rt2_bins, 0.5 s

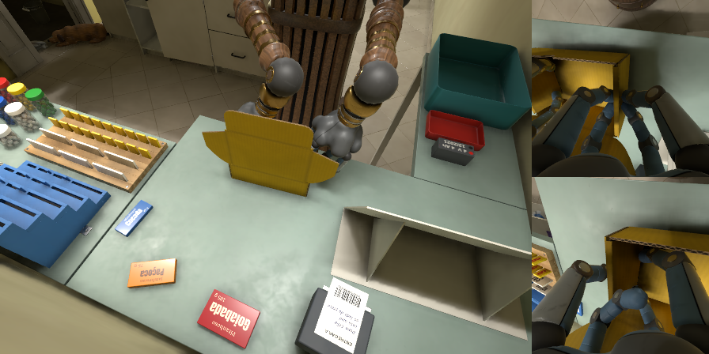R 577 -80 849, 8 -40 -91, 68 69 -24, 49, tips 0 -22 179, 56 0 184, -2 46 185, 26 0 114. L 569 140 864, 4 -27 -96, -72 66 -22, 13, tips 0 15 177, 17 -3 178, 2 -18 178, -13 2 176. Base. Camera 1060 137 1463, -55 -16 -82, -28 96 1

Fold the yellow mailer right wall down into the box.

0 125 126 126 131 116 99 211 128 123 130 127 128 128 128 127 128 128 128 128 128 128 128 128 128 128 254 129 131 130 132 129 131 128 124 131 123 125 131 128 128 128
